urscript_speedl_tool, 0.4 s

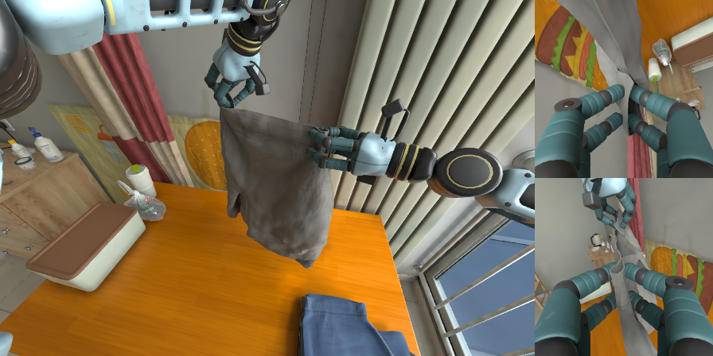R 93 198 345, -83 7 55, 56 16 82, 0, tips 19 -10 129, 19 5 127, -19 8 128, -19 -8 128. L -92 152 472, -38 81 46, -77 0 -64, 0, tips 18 10 129, 19 -6 128, -19 -8 129, -19 8 129. Base. Head 8 40. Camera 748, 0 64 76, 100 0 0

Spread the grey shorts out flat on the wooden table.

speedl(in_tool([0.040, 0.087, -0.014, -0.01, -0.12, -0.15]), a=5) # right
rq_move(255) # right
set_thumb([0.000, 0.000, 0.000]) # right
set_index([0.000, 0.000, 0.000]) # right
set_middle([0.000, 0.000, 0.000]) # right
set_ring([0.000, 0.000, 0.000]) # right
speedl(in_tool([0.011, 0.012, 0.021, 0.00, 0.00, 0.00]), a=5) # left
rq_move(255) # left
set_thumb([0.000, 0.000, 0.000]) # left
set_index([0.000, 0.000, 0.000]) # left
set_middle([0.000, 0.000, 0.000]) # left
set_ring([0.000, 0.000, 0.000]) # left
set_base([0.000, 0.000, 0.000])
set_head([0.00, 0.00])
